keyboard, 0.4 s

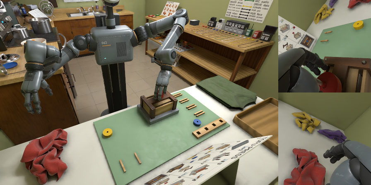R -421 419 490, 0 100 0, -3 0 -100, 96, tips 16 -12 122, 29 106 123, 6 107 124, -13 40 66. L 117 518 683, -2 100 1, 27 0 96, 76, tips 16 0 124, 28 -92 125, 6 -93 125, -13 -40 66. Camera 672, 0 60 80, 100 0 0

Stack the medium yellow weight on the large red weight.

L> a10 r47 s5
